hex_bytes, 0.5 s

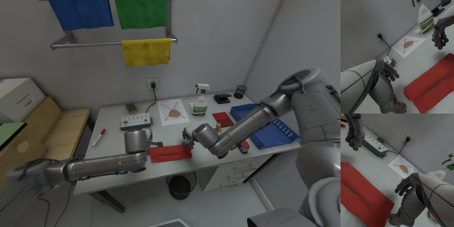R 101 607 406, 0 100 0, -23 0 97, 59, tips 12 13 134, 25 88 135, 7 88 135, -11 89 131. L -114 579 370, 0 100 0, 6 0 -100, 69, tips 12 -8 134, 25 -94 135, 6 -94 135, -11 -94 132. Base. Head -11 43. Camera 1411, 0 68 73, 100 0 0

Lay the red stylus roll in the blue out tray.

7FF8278CE80C80289385180B8517FA8007B68008007C88008007A780082D76E9B280080080095B81F7678008018A08007FF8A08018008A7800800800800800800
